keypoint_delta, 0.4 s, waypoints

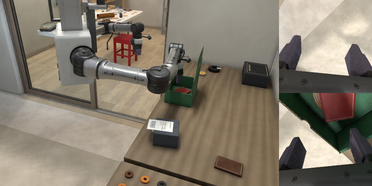R 214 609 1275, 0 100 0, 64 0 -77, 82. L -3 606 1706, -1 100 0, 25 1 -97, 82. Base. Camera 739, 1 49 87, 100 -3 0

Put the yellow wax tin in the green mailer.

R502499500499501501499500501 L501499500501501501501501501 B527538421
